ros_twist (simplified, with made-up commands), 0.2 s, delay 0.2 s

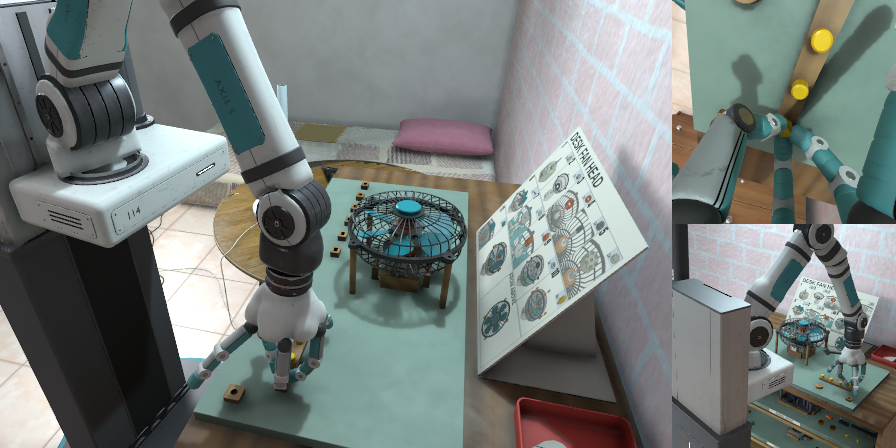R 473 -125 48, -7 -12 -99, 90 -44 -1, 7, tips 0 -10 143, 112 -36 129, 7 10 145, -8 10 145, -112 -36 129. Base. Camera 731 -505 567, -35 78 -52, 91 41 0

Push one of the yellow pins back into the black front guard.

twist: {linear: {x: -0.004, y: 0.105, z: 0.171}, angular: {x: 0.02, y: -0.01, z: 0.46}}
gripper: {position: 0.032}
thumb: {thumb_x: 0.000, thumb_y: 0.000, thumb_z: 0.000}
index: {index_x: 0.000, index_y: 0.000, index_z: 0.000}
middle: {middle_x: 0.000, middle_y: 0.000, middle_z: 0.000}
ring: {ring_x: 0.000, ring_y: 0.000, ring_z: 0.000}
little: {little_x: 0.000, little_y: 0.000, little_z: 0.000}
cmd_vel: {linear: {x: 0.000, y: 0.000}, angular: {z: 0.00}}
